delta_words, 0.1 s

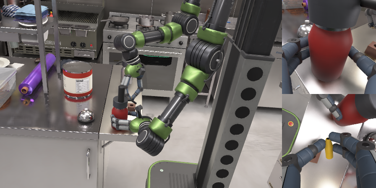R 2 556 991, -9 89 -44, -86 -29 -42, 6, tips 0 -13 144, 12 8 146, -12 11 146. L -31 597 894, -72 17 67, 68 0 73, 57, tips 0 38 145, 12 -36 146, -12 -37 146. Base. Camera 652, 4 48 88, 100 -9 0

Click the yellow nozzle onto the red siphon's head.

R left 7 up 20 near 6 tipnear 12 cw 3 tipright 3 close 6t500520490i500486493m500482492 L down 2 away 1 tipaway 0 close 15t500474493i500522495m500522495 B500500500
